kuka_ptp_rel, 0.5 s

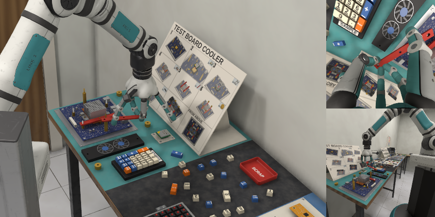R joints 38 33 101 0 46 -50, 490 -329 90, 0 1 -100, 98 22 0, 11, tips 0 -14 146, 89 -29 145, 7 11 145, -7 11 145, -100 -32 140. Torso joints 708. Base. Camera -953 -409 1085, 83 1 -56, 3 -100 4

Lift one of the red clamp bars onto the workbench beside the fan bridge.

PTP_REL {A1 2.83, A2 6.01, A3 0.62, A4 -0.45, A5 -6.86, A6 0.14}
GRIP(0.0)
SET_middle({middle_x 1.4, middle_y -0.8, middle_z 0.7})
SET_ring({ring_x -1.2, ring_y 0.0, ring_z -0.6})
